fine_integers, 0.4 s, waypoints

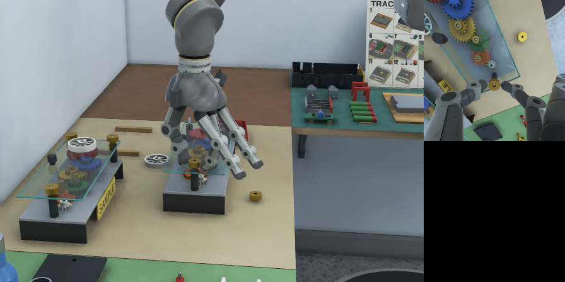R 571 341 116, 0 0 -100, -88 48 0, 29, tips 0 -27 176, 30 123 158, 0 25 178, -30 125 157. Base. Camera 400 1452 603, 11 -92 -37, -99 -13 1
57088,34142,11613,-15994,27016,-37,2874,0,-2733,17586,3034,12345,15818,0,2470,17778,-3034,12464,15688,0,0,0

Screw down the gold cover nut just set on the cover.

57065,34145,11625,-13540,28326,-52,722,0,-2577,17603,3034,12476,15692,0,1795,17782,-3034,12437,15734,73,4,0
